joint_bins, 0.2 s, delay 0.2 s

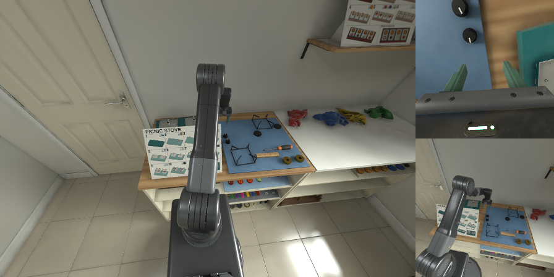R joints 12 61 56 2 62 -8, 684 -196 113, 1 2 -100, 8 100 3, 68. Torso joints 536. Base. Head -6 46. Camera -87 -10 759, 69 -7 -72, -11 -99 0

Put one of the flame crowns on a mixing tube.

143 126 134 128 124 113 157 128 128 128 128 128 128
